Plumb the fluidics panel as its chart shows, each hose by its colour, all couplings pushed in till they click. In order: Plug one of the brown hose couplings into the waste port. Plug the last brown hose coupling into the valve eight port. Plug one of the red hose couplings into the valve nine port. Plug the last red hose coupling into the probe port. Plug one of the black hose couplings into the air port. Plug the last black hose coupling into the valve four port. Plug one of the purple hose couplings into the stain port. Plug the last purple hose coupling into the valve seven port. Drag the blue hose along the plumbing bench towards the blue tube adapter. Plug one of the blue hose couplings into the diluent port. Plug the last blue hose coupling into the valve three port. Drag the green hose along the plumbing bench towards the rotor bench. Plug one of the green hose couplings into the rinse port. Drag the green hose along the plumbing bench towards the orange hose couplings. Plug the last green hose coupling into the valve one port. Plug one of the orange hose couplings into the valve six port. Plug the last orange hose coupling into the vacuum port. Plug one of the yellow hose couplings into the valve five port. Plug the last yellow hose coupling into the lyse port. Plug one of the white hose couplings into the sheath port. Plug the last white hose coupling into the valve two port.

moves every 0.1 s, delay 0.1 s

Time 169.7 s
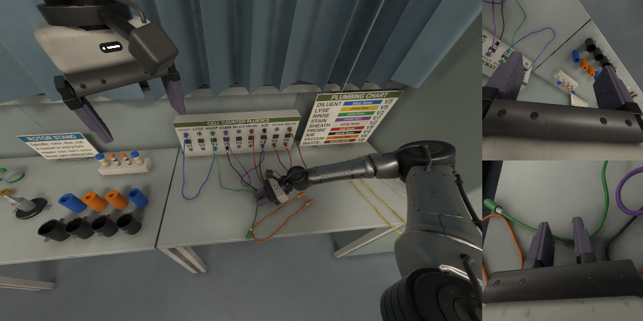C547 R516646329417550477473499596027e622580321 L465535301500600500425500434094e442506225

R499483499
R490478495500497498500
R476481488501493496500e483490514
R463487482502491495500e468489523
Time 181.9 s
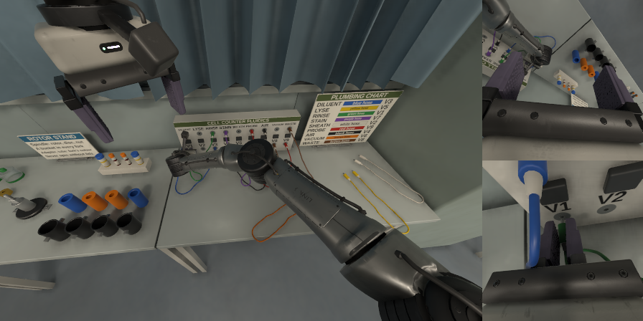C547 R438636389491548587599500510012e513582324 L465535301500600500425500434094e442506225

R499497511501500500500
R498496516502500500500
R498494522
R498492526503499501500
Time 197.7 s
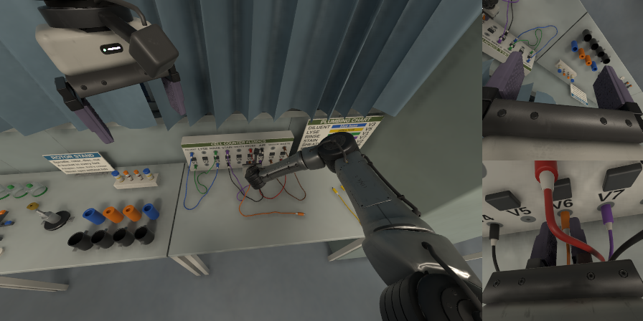C547 R509662390491549587599500510020e574587339 L465535301500600500425500434094e441506225

R493487468499513500500
R505486467498517500500
R509486467498519500500e492497501
R510487469498520500500e491498501
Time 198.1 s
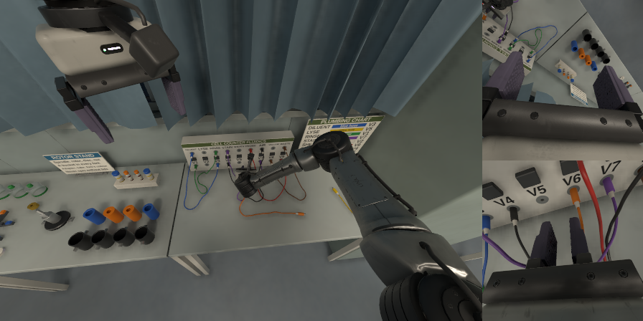C547 R507656376508551586600501491020e570586339 L465535301500600500425500434094e442506225

R511488470498520500500e492499501
R515493473499519501500
R519497476499519501500
R523503480499520500500
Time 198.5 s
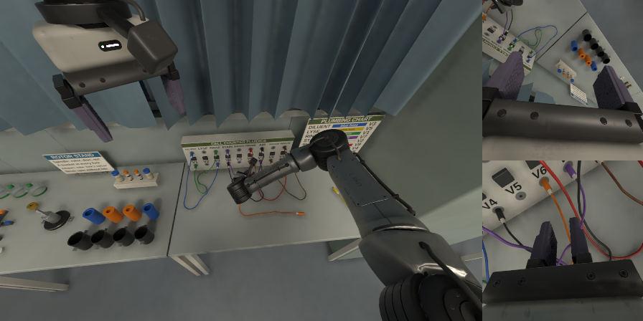C547 R513652364530553579593501464020e569586339 L465534301500600500425500434094e442506225

R525506483499520500500
R526508484499519501500
R527508484499519501500e505503499
R527508484500519501500e501497500
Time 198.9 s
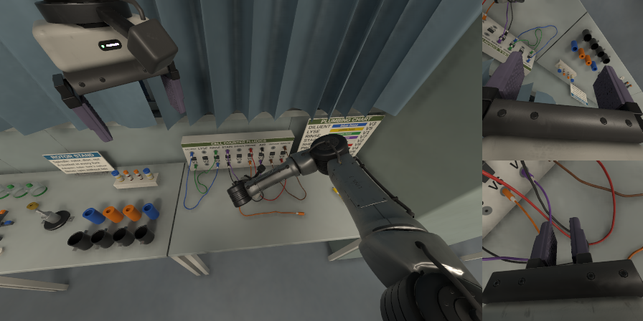C547 R524654356551555567579501439020e571590338 L465534301500600500425500434094e442505225

R525508484500520501500e500493501
R525509484499520501500e500493501
R525508484499519501500e504494501
R526508483499519501500e506496500
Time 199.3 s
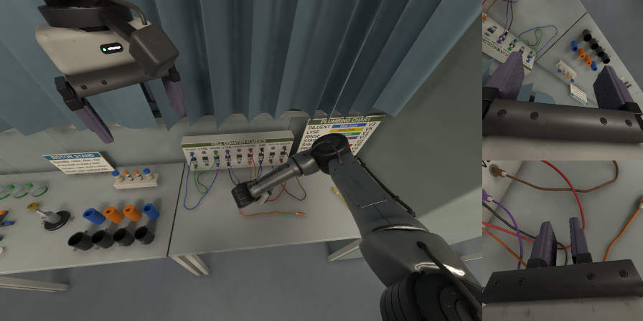C547 R535658349567556549558502419020e572588339 L465535301500600500425500434094e442506225

R525508483499519501500e509497500
R524508483499519501500
R525508483499519500500
R525507483499519500500e516503497
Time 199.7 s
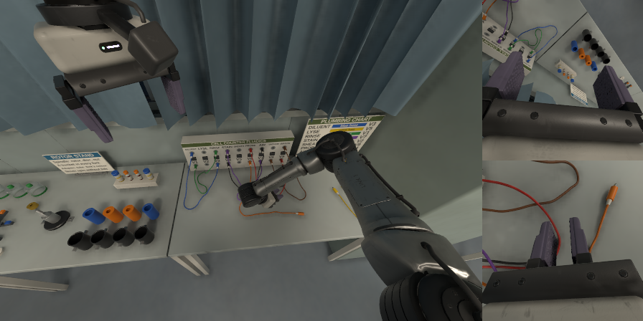C547 R545661342577557528534502406020e577588338 L465534301500600500425500434094e442506225

R524508483499519501500e514497498
R523508483499519501500e514497498
R522508484499518501500
R519506486500515501500
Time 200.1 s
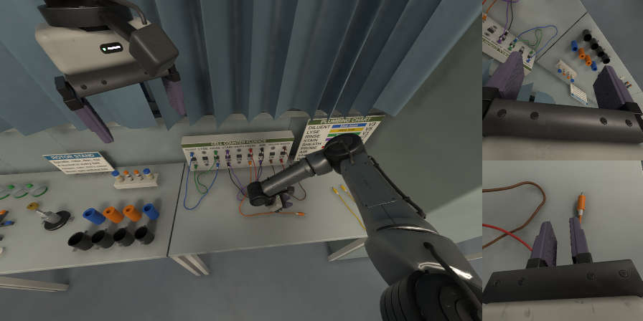C547 R556665335581558505506500400020e584588337 L465535301500600500425500434094e442506225

R514504491500511501500
R507502495
R501501499500502500500
R499500500
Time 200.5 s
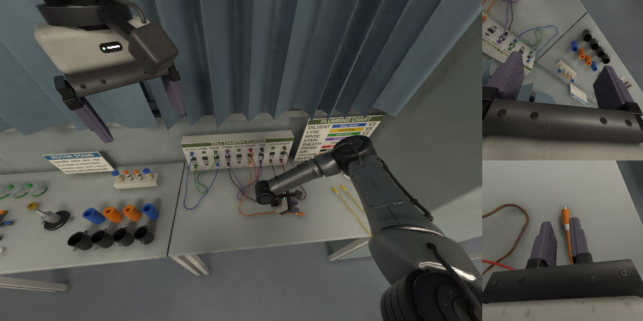C547 R561666332580559495493500400020e588588336 L465535301500600500425500434094e442506225

hold
R502501500499500499506
R509507499499499496500
R517514498499499493500
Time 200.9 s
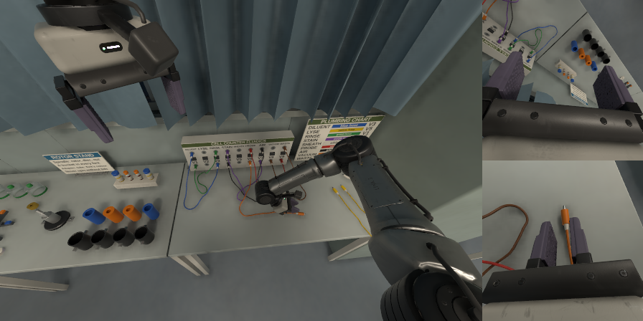C547 R561667332581558494492500400021e588589336 L465535301500600500425500434094e442506225

R519518497499499493500
R516518498500499495500
R511516499500500497500
R508514500
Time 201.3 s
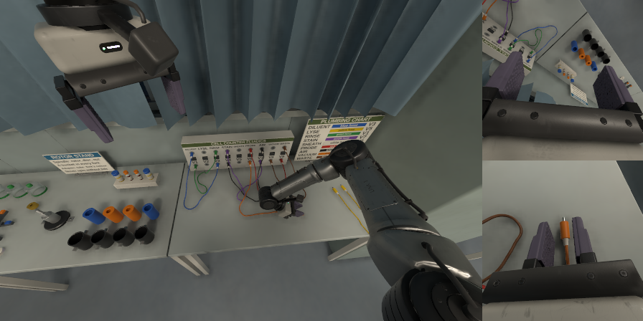C547 R569674331586551494494500400026e587594335 L465535301500600500425500434094e442506225

R504509500
hold
R500501500
hold
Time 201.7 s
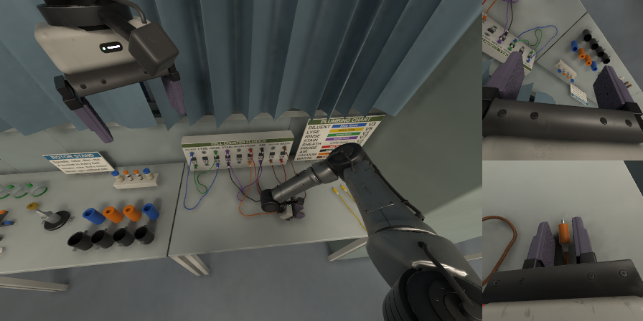C547 R570677331587550494493500400026e587595335 L465535301500600500425500434094e442506225

R500501500500500500473
hold
hold
hold
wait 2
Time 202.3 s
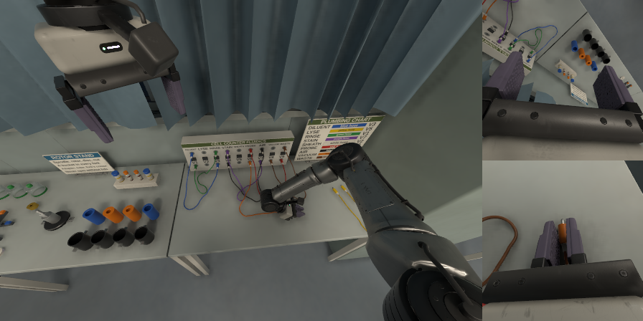C547 R570677331587550494493500400012e586595335 L465535301500600500425500434094e442506225

R500499499
R498487500500499501500
R496475504500497500500
R494472513500491500500
R492477520500485500500
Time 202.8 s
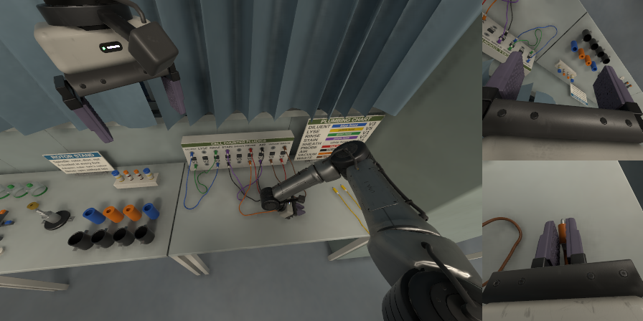C547 R569670332587550497497500400012e589590335 L465535301500600500425500434094e442506225

R492482523500481500500e496484504
R492484524500481499500e497487503
R492485524500481499500e498489502
R492486524500481500500e500486502
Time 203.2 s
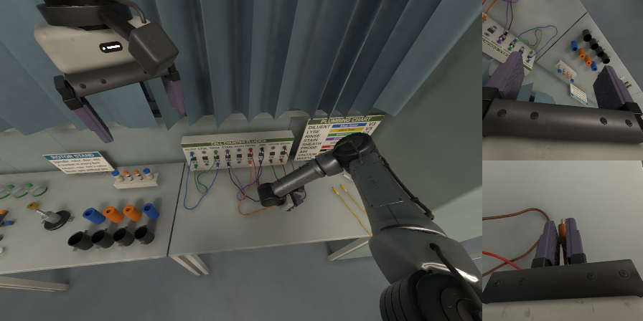C547 R565662342584550520524500403012e588585337 L465535301500600500425500434094e442506225

R492486524500481500500
R491485524500481500500
R491485524500481500500
R491486524501480500500
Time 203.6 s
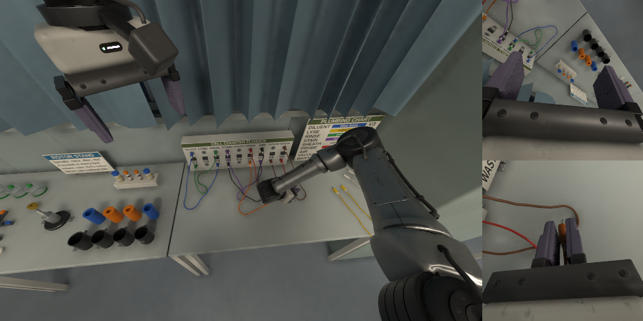C547 R562656352575550543550499413012e589579337 L465535301500600500425500434094e442506225

R490486524501481500500
R490485523500481500500e514493496
R490485523500481500500e519498494
R491486523500481500500e524500492
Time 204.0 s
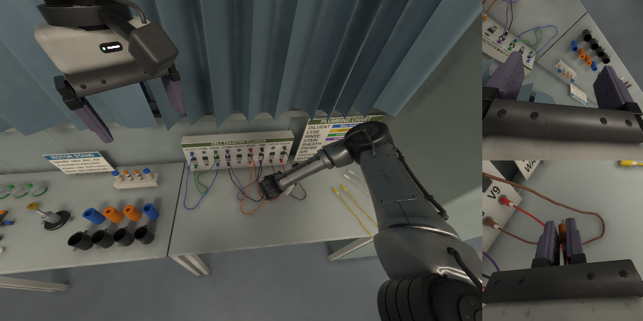C547 R557650362560550562572500431012e595576335 L465535301500600500425500434094e442506225

R490486523500480500500e523503491
R490485523500481500500e522501491
R490486522500481500500e523501490
R490486522500481501500e521500490
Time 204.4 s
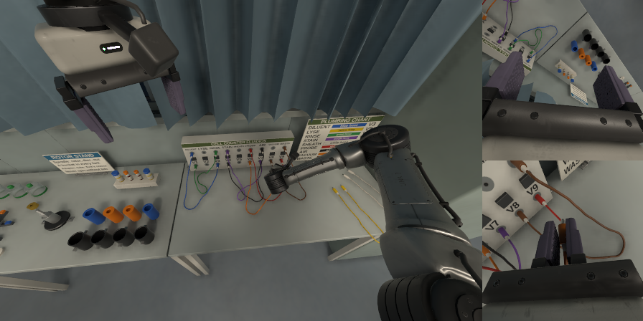C547 R553643372540550577589499454012e604576332 L465534301500600500425500434094e442505225

R490487522501480501500
R490489523501480500500
R489497523500481500500
R489505524500481500500
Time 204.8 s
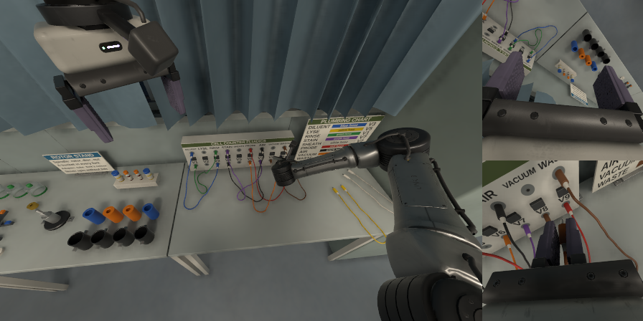C547 R548638382517549585598500481012e611575329 L465535301500600500425500434094e442506225

R488509524500481501500
R490510524500483501500
R492507525500488500500
R495504523500493500500
